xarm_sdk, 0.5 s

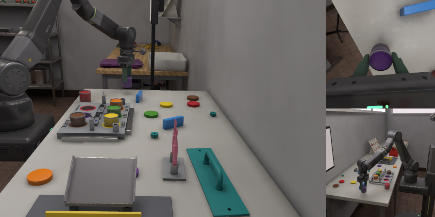R 449 423 938, 0 0 -100, -26 -97 0, 51. Base. Camera 558 -971 1268, 6 94 -33, 100 -5 4
arm.set_servo_cartesian([449.3, 422.9, 937.7, 179.9, -0.1, -15.0])
arm.set_gripper_position(392)
base.move(0.0, 0.0, 0.0)

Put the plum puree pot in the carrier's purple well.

arm.set_servo_cartesian([418.2, 330.9, 995.3, 179.9, -0.1, -15.0])
arm.set_gripper_position(373)
